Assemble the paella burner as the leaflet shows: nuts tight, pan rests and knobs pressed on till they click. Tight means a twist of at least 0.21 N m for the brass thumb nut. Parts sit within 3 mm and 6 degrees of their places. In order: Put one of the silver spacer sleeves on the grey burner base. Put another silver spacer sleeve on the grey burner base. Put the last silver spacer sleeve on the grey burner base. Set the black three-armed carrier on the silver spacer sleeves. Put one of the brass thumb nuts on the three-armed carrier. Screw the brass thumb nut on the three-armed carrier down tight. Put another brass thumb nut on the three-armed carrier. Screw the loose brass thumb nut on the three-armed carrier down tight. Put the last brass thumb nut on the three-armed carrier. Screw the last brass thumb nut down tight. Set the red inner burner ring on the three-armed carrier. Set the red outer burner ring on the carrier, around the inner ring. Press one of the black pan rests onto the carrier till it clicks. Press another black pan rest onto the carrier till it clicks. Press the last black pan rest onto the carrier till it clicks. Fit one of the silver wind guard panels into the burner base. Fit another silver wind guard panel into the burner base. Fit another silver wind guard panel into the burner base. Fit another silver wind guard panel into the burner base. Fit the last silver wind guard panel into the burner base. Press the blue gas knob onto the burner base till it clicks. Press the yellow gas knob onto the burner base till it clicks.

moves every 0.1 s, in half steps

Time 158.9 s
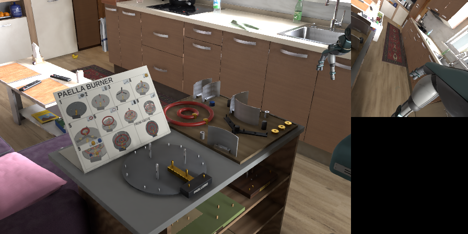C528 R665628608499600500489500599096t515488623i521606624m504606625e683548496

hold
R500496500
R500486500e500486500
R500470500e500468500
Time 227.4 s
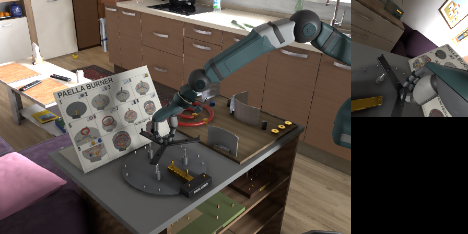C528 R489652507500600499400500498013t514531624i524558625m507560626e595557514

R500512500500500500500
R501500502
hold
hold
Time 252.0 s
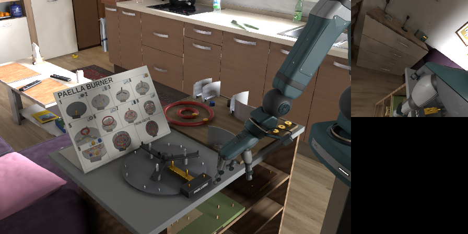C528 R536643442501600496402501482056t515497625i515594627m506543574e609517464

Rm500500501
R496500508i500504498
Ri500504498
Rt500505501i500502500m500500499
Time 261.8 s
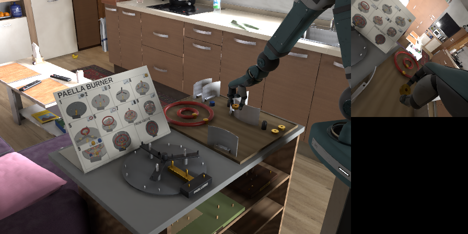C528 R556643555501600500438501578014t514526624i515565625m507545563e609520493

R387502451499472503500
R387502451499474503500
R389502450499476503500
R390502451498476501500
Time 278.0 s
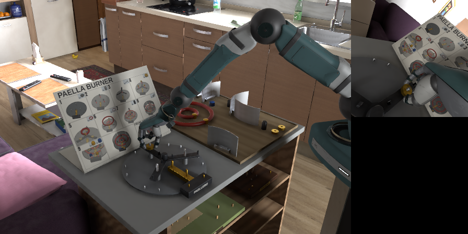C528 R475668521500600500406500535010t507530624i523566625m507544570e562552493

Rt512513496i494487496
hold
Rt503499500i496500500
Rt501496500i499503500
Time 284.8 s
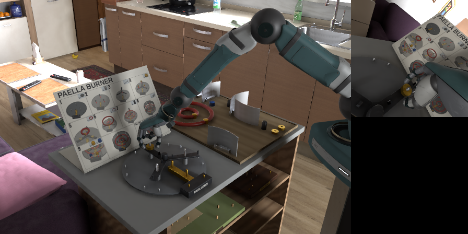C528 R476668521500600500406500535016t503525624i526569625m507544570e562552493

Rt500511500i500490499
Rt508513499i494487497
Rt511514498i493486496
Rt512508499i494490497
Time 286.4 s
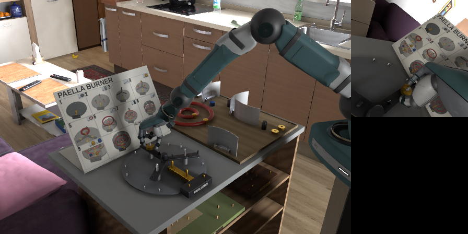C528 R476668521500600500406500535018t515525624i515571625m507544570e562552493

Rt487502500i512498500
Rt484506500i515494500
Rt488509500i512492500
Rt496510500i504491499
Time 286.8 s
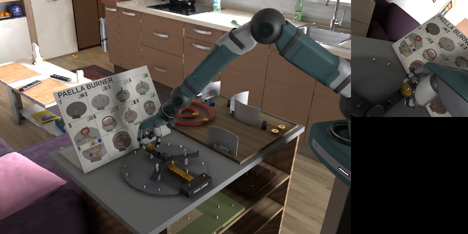C528 R476668521500600500406500535012t499528624i531566625m507544570e562552493

Rt505512500i496488498
Rt511514498i493486496
Rt512508499i493490497
hold
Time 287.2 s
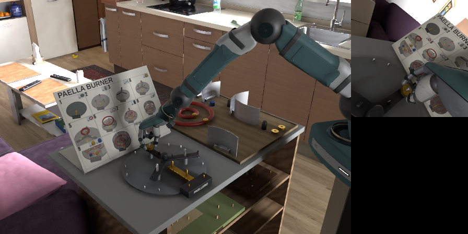C528 R475668521500600500406500535002t500535624i530560625m507544570e562552493

Rt512507498
Rt512509498i493490496
Rt513510497i493490496
Rt513511496i492489495
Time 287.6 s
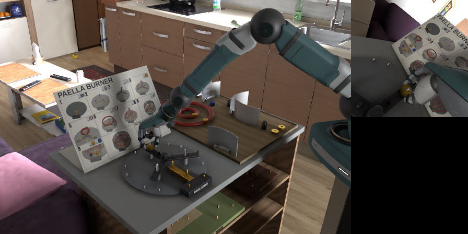C528 R475668521500600500406500535008t505531624i525564626m507544570e562552493

Rt513512496i494488495
Rt512513496i495487496
Rt510514496i497486496
Rt504499500i497501500
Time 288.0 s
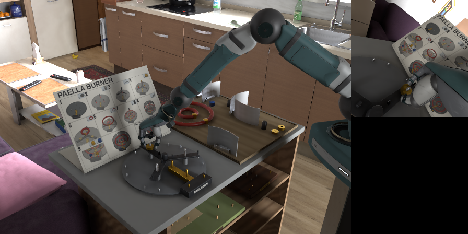C528 R476668521500600500406500535013t514528624i516567625m507544570e562552493

Rt502496500i499503500
Rt501495500i500504500
Rt497497500i504503500
Rt490500500i510500500
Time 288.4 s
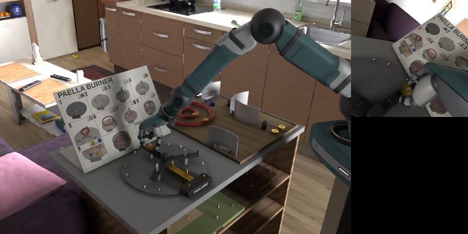C528 R476668521500600500406500535019t515524624i516571625m507544570e562552493

Rt484505500i514495500
Rt485508499i514492499
Rt492509499i507492499
Rt502511499i499490498
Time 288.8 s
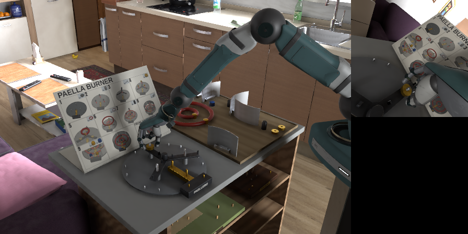C528 R476668521500600500406500535009t497530624i532564625m507544570e562552493

Rt509513499i493487497
Rt511513499i493487497
Rt512508499i494490497
Ri494490497
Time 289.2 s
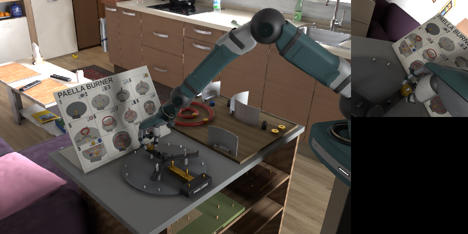C528 R475668521500600500406500535002t500535624i530561625m507544570e562552493

Rt512508498i493490496
Rt513509497i493490495
Rt514510497i493490496
Rt513511496i493489496
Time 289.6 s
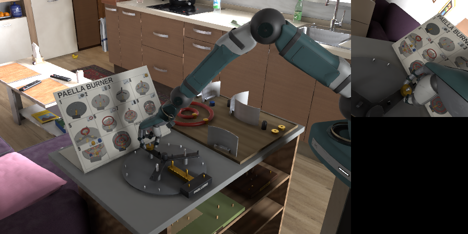C528 R475668521500600500406500535009t506530624i524565625m507544570e562552493

Rt512513496i494488496
Rt511514496i496487496
Ri498486496
Rt502497500i498502500
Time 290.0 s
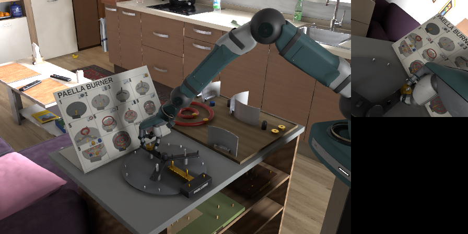C528 R475668521500600500406500535012t514528624i516567625m507544570e562552493

Rt500495499i499505500
Rt498495499i502504500
Rt492498500i507501500
Rt486503500i513497500
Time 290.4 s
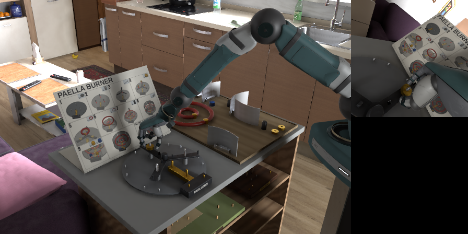C528 R476668521500600500406500535019t512523624i517571625m507544570e562552493

Rt484507500i515493500
R500500500t489509500i510492500
Rt499510500i502491499
Rt508513499i495488497
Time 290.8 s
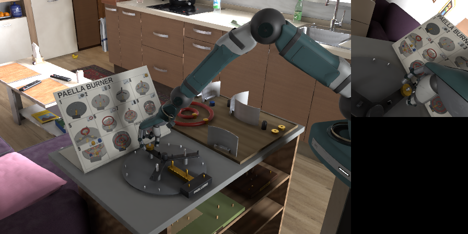C528 R476668521500600500406500535006t497532624i532563625m507544570e562552493

Rt511514498i492486496
Rt512508499i494489497
Ri494490497
Rt512508498i494490496
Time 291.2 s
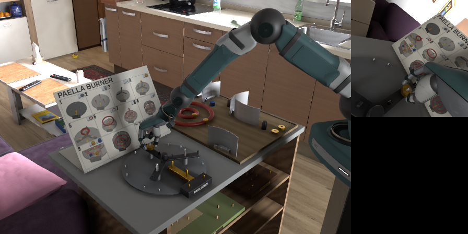C528 R475668521500600500406500535004t502534624i529562626m507544570e562552493

Rt512509498i493490496
Rt513510497i493489495
Rt514511496i493489495
Rt513512496i493488496
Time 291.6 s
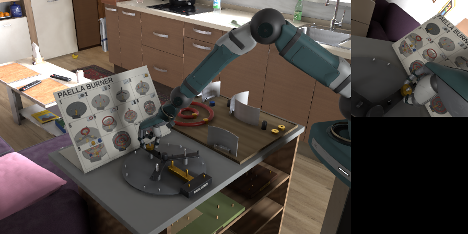C528 R475668521500600500406500535010t507530624i523566625m507544570e562552493

Rt512513496
Ri497486496
Rt503498499i497501499
Rt501495499i498504499
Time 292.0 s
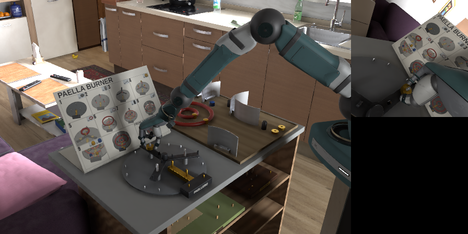C528 R476668521500600500406500535013t515528624i515568625m507544570e562552493

Rt500495500i500504500
Rt495497500i505502500
Rt488501500i511499500
Rt484506500i515494500
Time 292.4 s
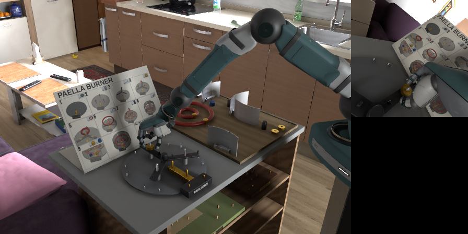C528 R476668521500600500406500535019t510524624i520571625m507544570e562552493

Rt486508500i513493500
Rt495509500i506492500
Rt504512499i497489498
Rt511514498i493486496
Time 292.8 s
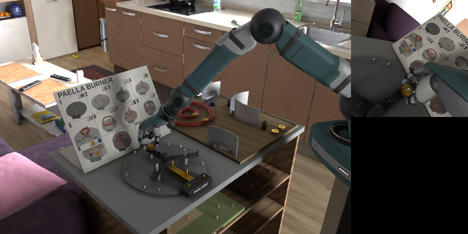C528 R476668521500600500406500535004t499534624i531561625m507544570e562552493

Rt512509499i493489497
hold
Rt511507499i493490497
Rt512508498
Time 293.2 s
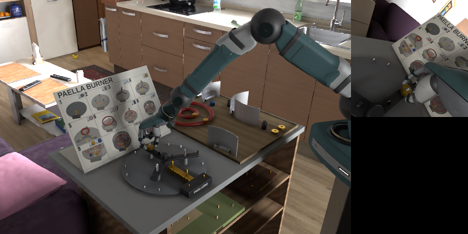C528 R475668521500600500406500535005t502533624i528562626m507544570e562552493

Rt512509497i493490495
Rt513511496i493489495
Rt513512496i493489495
Rt512513496i494487496
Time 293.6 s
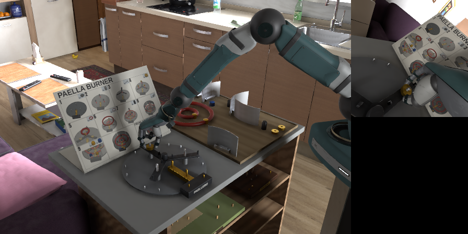C528 R475668521500600500406500535011t509529624i521566625m507544570e562552493

Rt510514496
Rt504499500i497500500
Rt502497500i499503500
Rt501495500i500504500
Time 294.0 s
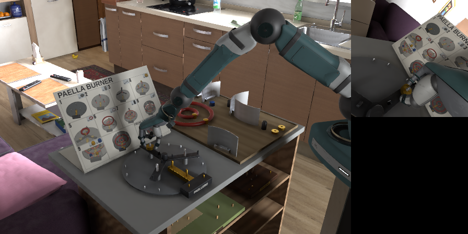C528 R476668521500600500406500535015t515526624i515569625m507544570e562552493

Rt498496500i503503500
Rt491499500i508500500
Rt485504500i513496500
Rt484508499i514493499
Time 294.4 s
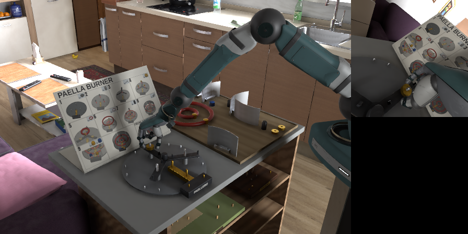C528 R476668521500600500406500535018t506524624i523570626m507544570e562552493

Rt491509499i509492499
Rt501511500i501490499
Rt508513499i494487497
Rt510513498i492486496
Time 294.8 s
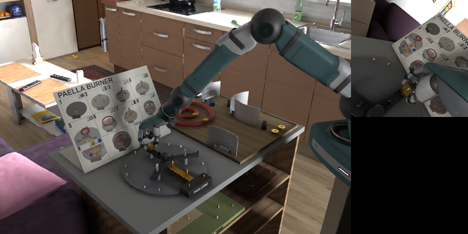C528 R476668521500600500406500535003t500535624i531561625m507544570e562552493

Rt512508499i494490497
Ri494490497
Rt512508498i493490496
Rt513509498i493490496
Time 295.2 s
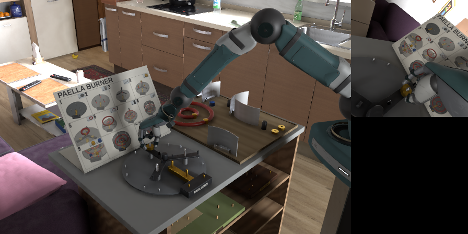C528 R475668521500600500406500535006t502533624i528563625m507544570e562552493

Rt513510497i492489496
Rt514511496i493489495
Ri494488495
Rt511514495i496487495
